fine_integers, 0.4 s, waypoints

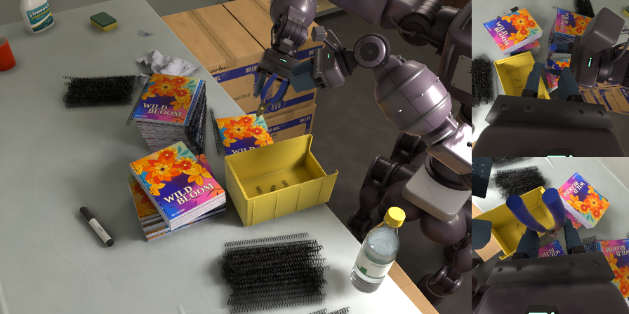R 652 -387 270, 78 28 -56, 53 -78 35, 44. L 627 -325 338, 47 -71 -53, -82 -57 2, 32. Camera 1334 124 939, -51 -46 -73, -68 73 1
65194,-38684,27037,25321,10357,14619,4443,62719,-32476,33798,21324,-11059,11632,3232

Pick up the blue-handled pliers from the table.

65246,-38733,27011,25415,10395,14593,4062,63898,-34064,32558,21281,-11001,11625,3232
